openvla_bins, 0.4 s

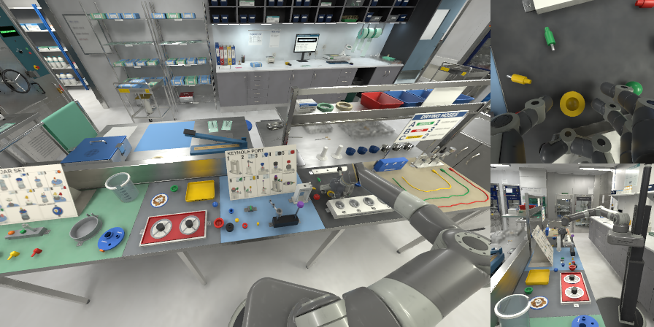R 523 178 989, 5 49 87, 98 12 -12, 65, tips 0 -45 176, 30 54 178, 0 43 179, -30 -25 119. Base. Camera 839, 0 -73 -68

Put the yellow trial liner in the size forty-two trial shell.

128 129 128 128 128 128 99 128 133 128 128 123 128 128 124 128 128 128 128 128 128 128
